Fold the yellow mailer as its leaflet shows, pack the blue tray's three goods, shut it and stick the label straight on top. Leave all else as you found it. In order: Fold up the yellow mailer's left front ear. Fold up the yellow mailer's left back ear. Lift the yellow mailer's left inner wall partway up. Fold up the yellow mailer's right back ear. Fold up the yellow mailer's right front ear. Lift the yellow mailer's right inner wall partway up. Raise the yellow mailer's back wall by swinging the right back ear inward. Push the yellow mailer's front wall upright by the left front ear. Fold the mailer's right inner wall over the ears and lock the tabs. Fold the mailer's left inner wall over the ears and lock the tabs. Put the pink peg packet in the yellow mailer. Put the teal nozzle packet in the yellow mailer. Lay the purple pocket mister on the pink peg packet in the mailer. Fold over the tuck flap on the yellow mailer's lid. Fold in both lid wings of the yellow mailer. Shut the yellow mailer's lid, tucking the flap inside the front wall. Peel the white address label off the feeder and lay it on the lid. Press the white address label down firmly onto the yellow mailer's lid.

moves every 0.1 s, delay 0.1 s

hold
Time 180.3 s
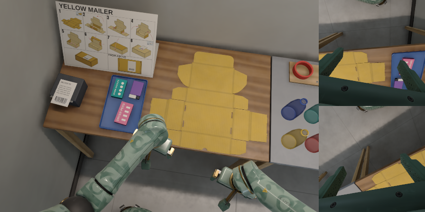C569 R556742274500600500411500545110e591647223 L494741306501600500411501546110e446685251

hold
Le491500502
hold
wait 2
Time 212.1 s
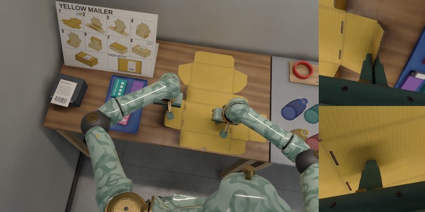C569 R562793347485598513402484513000e623732291 L508778357494600500401494515002e450713319

L513483501502499510500
L517480500502499506500
L521481500501499504500
L524485500501499504500
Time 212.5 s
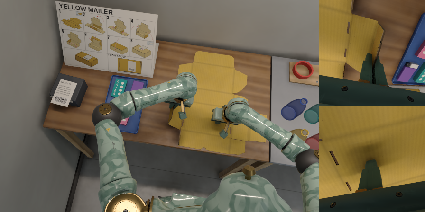C569 R562793347485598513402484513000e623732291 L514770356483598502403483515002e459707324

L525489500502499503500
L525493500502499503500
R501508498 L523498500502499502500
R501506498 L519501501502499502500
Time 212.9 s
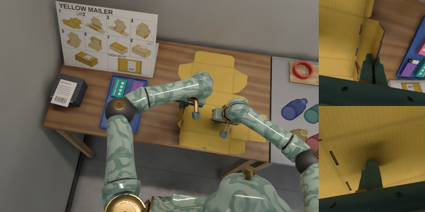C569 R562793347486598513402484513000e623732291 L524767354477597502404477515002e470704326

R501505498 L511502502
L504503503
hold
hold
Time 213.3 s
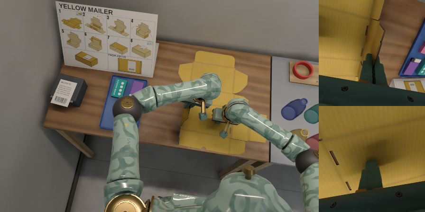C569 R562793347486598513402484513000e623732291 L527767354476597503404476515002e474703327

L500500501500500500500
hold
hold
hold
L500500500500500500500
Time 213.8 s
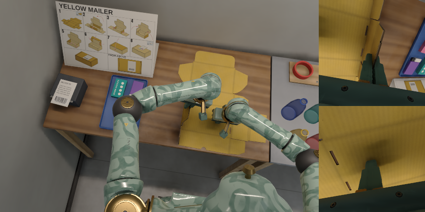C569 R562793347486598513402484513000e623732291 L527767354475597503405475517002e474703327

hold
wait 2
L501500500500500500524
hold
hold
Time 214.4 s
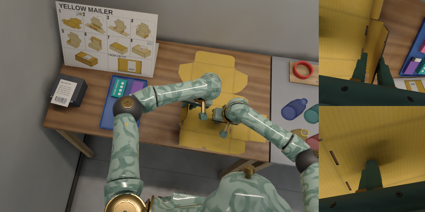C569 R562793347486598513402484513000e623732291 L527767354475597503405475517026e474703327

hold
L500497500500499499500
L503488501501498498500
L506479502501498499500
L507473502
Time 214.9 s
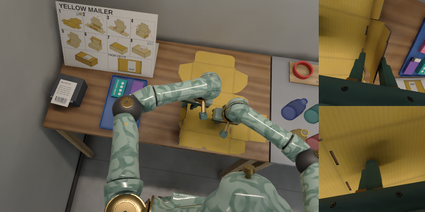C569 R562793347486598513402484513000e623732291 L528763354477597503404477515026e474700327

R504502499 L509478499500502498489
R514492504499500499500 L514500497500510488500
R527482511499500498500 L518523496500518479492
R541484519497500497500 L520534495500523474500
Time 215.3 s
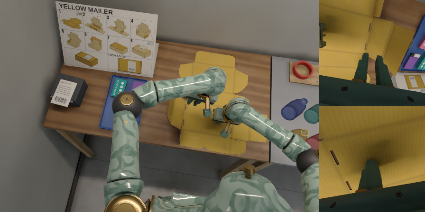C569 R566790348486598512402485513000e626729292 L533759354488599505404487523005e470704326

R551492524495500495500 L520536495501522475495
R559500527494501493500 L520543495501517480500
R559502527494501492500 L519549495500512486500
R551506523494500493500 L517549496
